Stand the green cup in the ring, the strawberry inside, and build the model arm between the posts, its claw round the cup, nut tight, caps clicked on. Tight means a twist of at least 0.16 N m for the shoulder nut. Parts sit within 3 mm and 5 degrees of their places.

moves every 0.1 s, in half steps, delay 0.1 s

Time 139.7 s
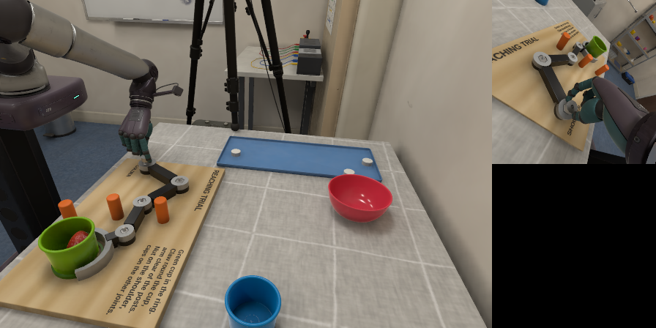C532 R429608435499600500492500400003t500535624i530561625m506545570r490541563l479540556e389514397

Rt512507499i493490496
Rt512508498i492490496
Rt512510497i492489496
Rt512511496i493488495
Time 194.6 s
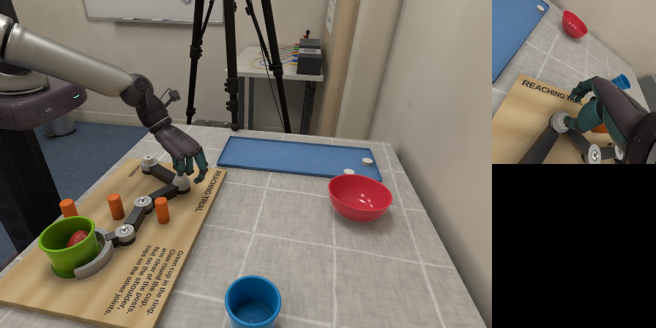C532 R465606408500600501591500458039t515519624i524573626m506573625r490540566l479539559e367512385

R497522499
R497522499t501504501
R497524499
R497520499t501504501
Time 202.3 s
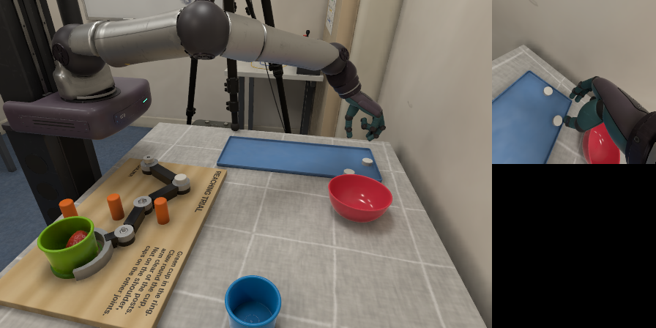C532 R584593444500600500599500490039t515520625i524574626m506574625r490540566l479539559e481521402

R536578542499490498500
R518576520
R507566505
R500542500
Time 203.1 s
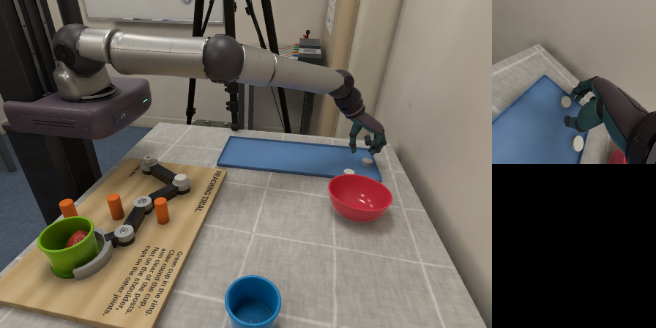C532 R593611453500600500600500496039t515520625i524574626m506574625r490540566l479539559e486536415

hold
hold
R496496497
hold
hold
R496498497
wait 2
R497510499
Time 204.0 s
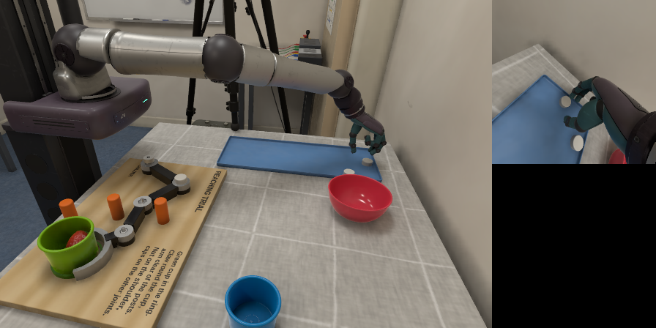C532 R592610453500600500600500496039t515520625i524574626m506574625r490540566l479539559e486536415

R496522502
R495532503
R495530503
R495526503
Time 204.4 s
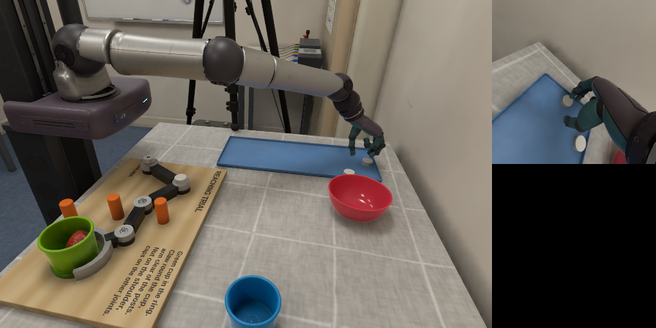C532 R592613453500600500600500496039t515520625i524574626m506574625r490540566l479539559e486538416

R496520500
R493512499
R486504499
R474504498501500502500
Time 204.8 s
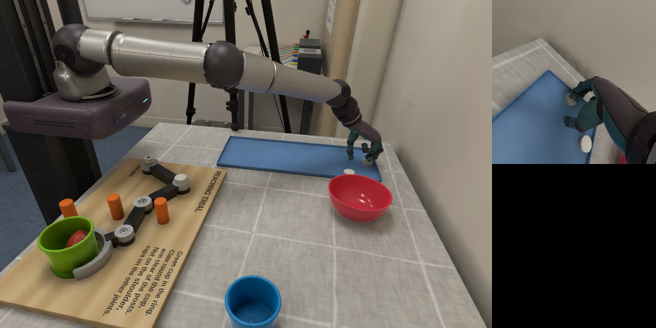C532 R592617454500600500600500496039t515520625i524574625m506574625r490540566l479539559e486540416

R463502500501500502500i500499500e494486464
R455504497e490486460
R453502498i500497500
R465496499
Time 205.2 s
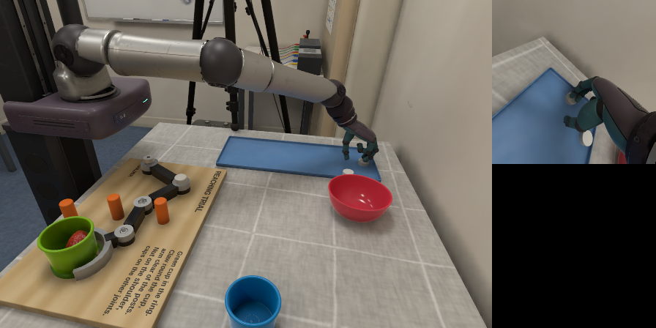C532 R588617454501600500600499496040t515520625i524576626m506574625r490540566l479539559e485537411

R481488499
R506482499i500497499
R527480499i500500499
R540486499i500501500
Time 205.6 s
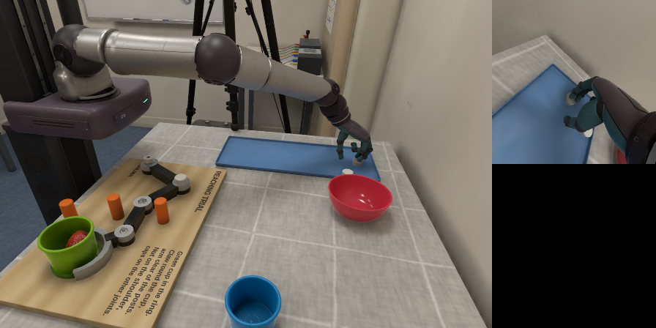C532 R584616454500600500600500496039t515520625i524572625m506574625r490540566l479539559e484535408

R542494498
R530498497
hold
hold
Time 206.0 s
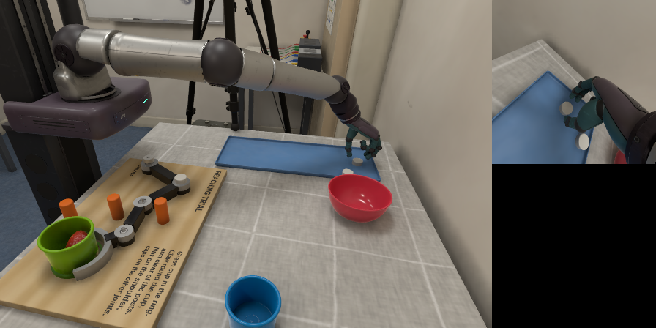C532 R591615453500600500600501496039t515520625i524574625m506574625r490540566l479539559e486538414

hold
hold
R495510498
R495522498
R495530498
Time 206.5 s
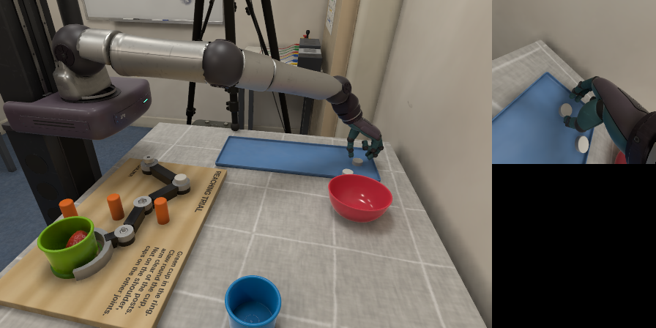C532 R592615453500600500600500496039t515520625i524573625m506574625r490540566l479539559e486539415

R496526497
R497516499
R497508499
hold
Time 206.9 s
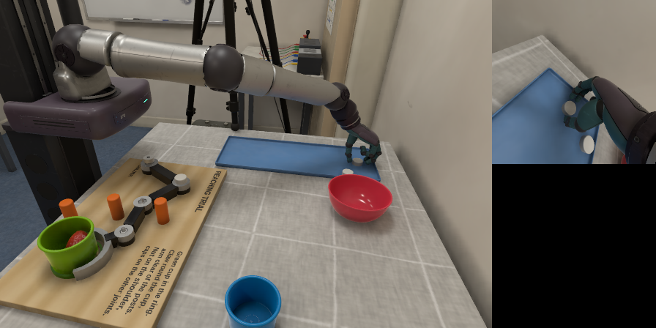C532 R591620453500600500600500496039t515520625i524573625m506574625r490540566l479539559e486541415

hold
hold
Rt500506500i500495500m500495500
hold
Rt500506500i500495500m500495500
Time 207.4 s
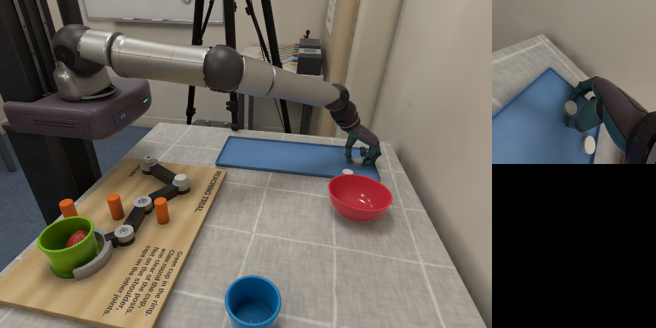C532 R591620453500600500600500496037t515521625i524572625m506573625r490540566l479539559e486542416

Rt500505500i500495500m500495500
Rt500500499i500499500m500495500
Rm500495500
Rt500507498i499497499m500499499
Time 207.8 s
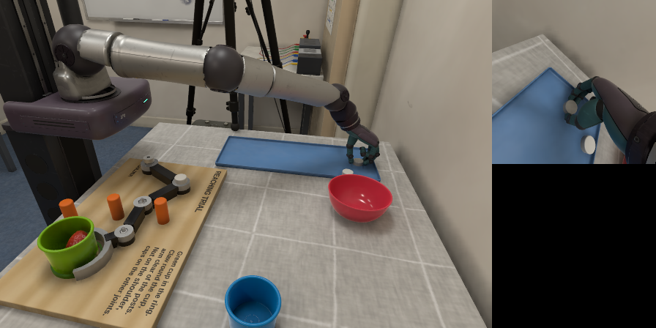C532 R591620453500600500600500496027t515525625i524568626m506567626r490540566l479539559e486542416

Rt501515497i499494498m500498498r500500498l500501498
Rt501513498i499495499r500500497l501500497
Rt501512498i499493499m500495499r500500497l501501497
Rt501512497m500494498r500500497l501501498
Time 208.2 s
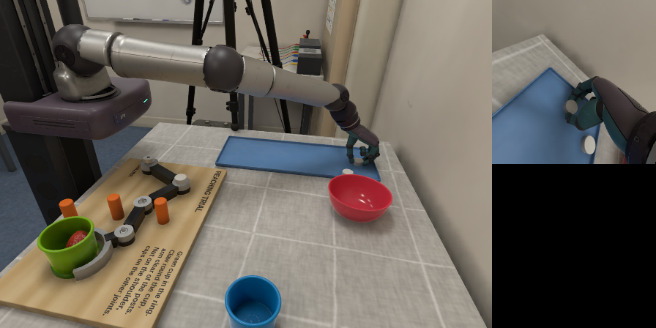C532 R591620453500600500600500496025t515527624i524568625m506567625r490540564l479539557e486542416

Ri499492498r500500497l500500498e502490508
R497498499t501513497i499492498l500500498e503478514
Rr500501497l500500498e503466519
Rt502514496i499492498l500501498e504464523
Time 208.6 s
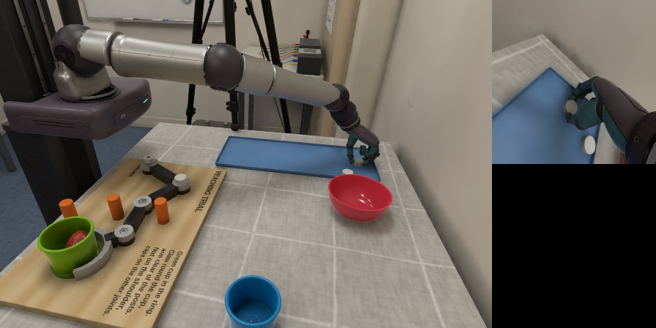C532 R591620453500600500600500496025t515527624i524567626m506567625r490540560l479540554e487540416

Rr500501497l500501498e504464525
R496496497t502515496m500494498l500501498
R496476497i499491498r500501498
R496452497l500501499
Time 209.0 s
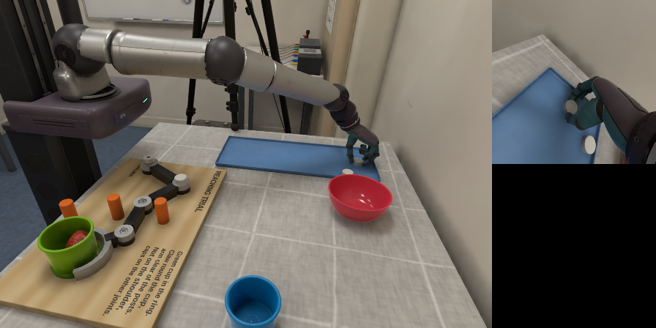C532 R591620454500600500600500496025t515527624i524567626m506567625r490541557l478541552e487538418

R494418497t502516496r500501499e496412509
R486392496m500493498
R466380489499496498500
R441386480500492500500t502517495i498490497
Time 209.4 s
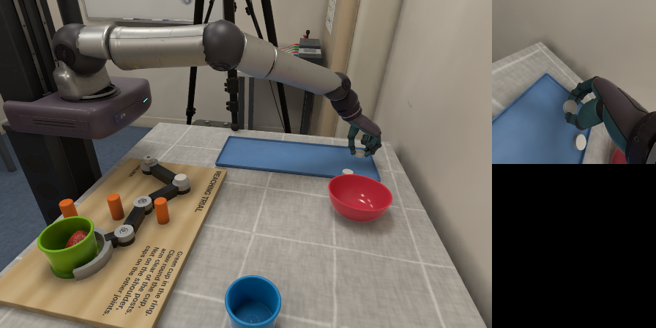C532 R590607454500600500600500496025t515528624i524567626m506567625r490542556l478542551e485522417

R410412469500486500500
R387438464501482502500
R370466462501480502500
R364484460501478502500
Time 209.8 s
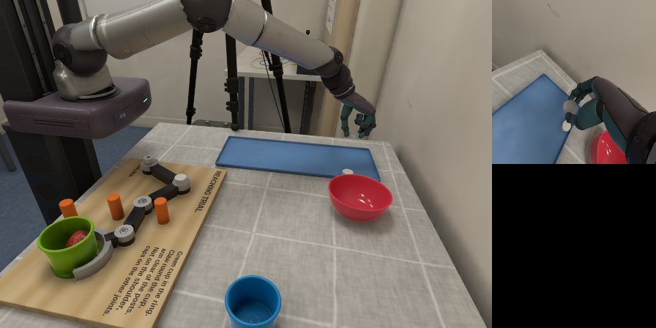C532 R579594449501600500600499502024t515528624i524567625m506566625r490542556l478542551e479507407

R362494459501476502500
R362500459501476502500e422430440
R360500460501476502500
R360500460501476502500
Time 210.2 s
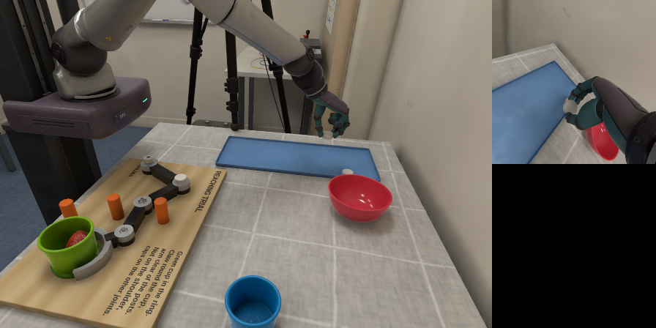C532 R557592443501600500599499515024t515528624i524567625m506566625r490542556l478542551e466493395

R360500460500476500500
R362500459500474500500
R363502461501476502500
R363502461501476502500
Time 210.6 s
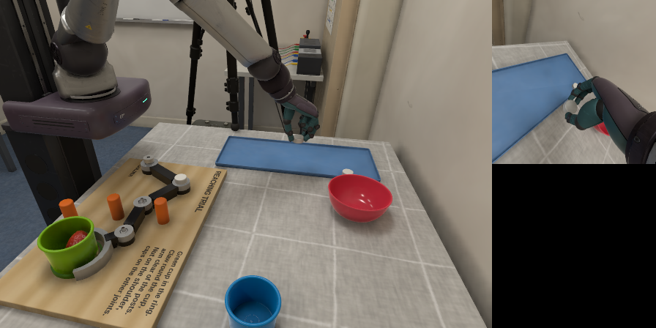C532 R535592436501600500596499528024t515528624i524567625m506566625r490542556l478542551e452482389

R363502461501476502500
R363502461500474500500e419442510
R363502458500476500500e429428545
R363502454500476500500e436432553
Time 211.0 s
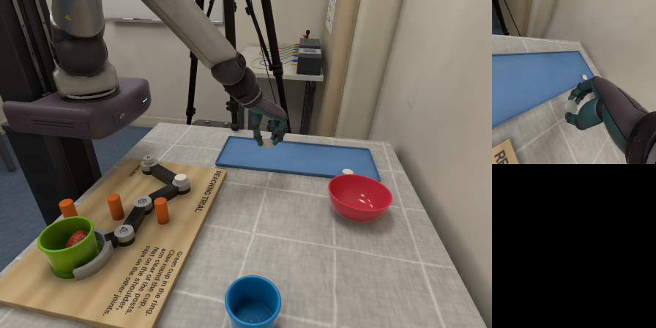C532 R513592429501600500591500541024t515528624i524567625m506566625r490542556l478542551e438474385

R366502450501476502500e435446540
R367502445501476502500e434460525
R371504438501476502500e438468520
R374502432501476502500e443474520
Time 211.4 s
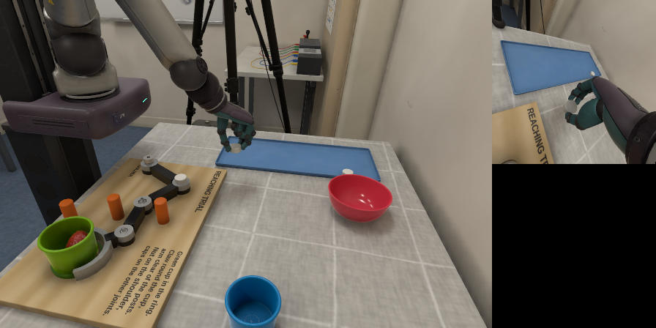C532 R491592420501600500585499553024t515528624i524567625m506566625r490542556l478542551e426464392

R377502428501476502500e447478515
R379500425501476502500e451484511
R379500425501476502500
R380502422501476502500
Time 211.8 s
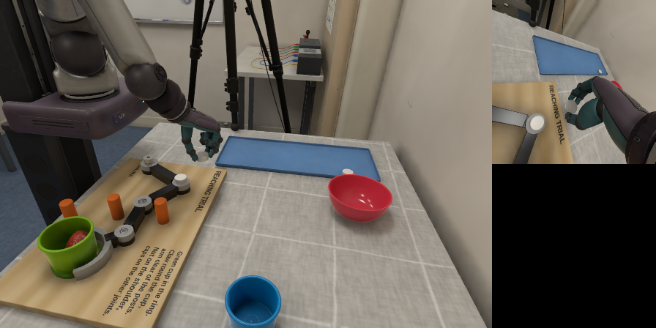C532 R471592409501600500577499563024t515528624i524567625m506566625r490542556l478542551e416460394

R383504423498476501500
R385508423498478501500
R396518431499482503500
R411530441501486502500
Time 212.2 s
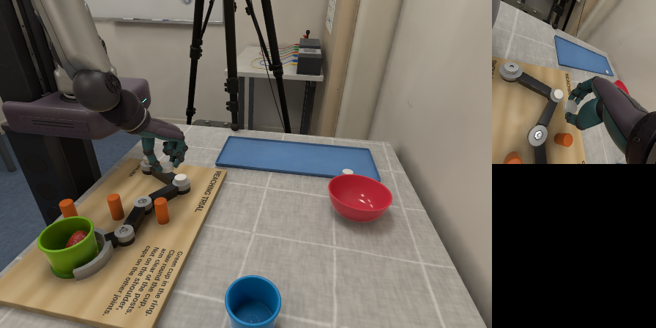C532 R452592396501600500569499573024t515528624i524567625m506566625r490542556l478542551e409460394

R439542458
R462548475
R483538489
R494522497
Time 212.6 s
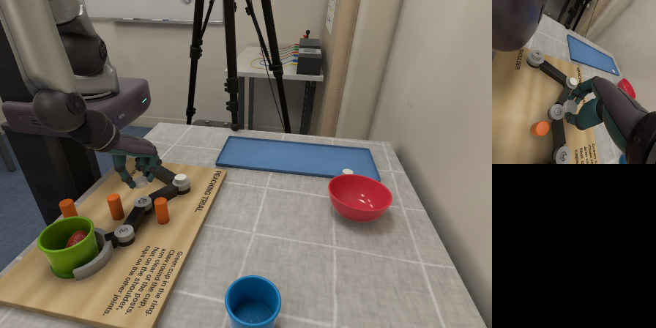C532 R440598388501600501564499577024t515528624i524567625m506566625r490542556l478542551e406464386

hold
hold
R498500501498500501500
hold
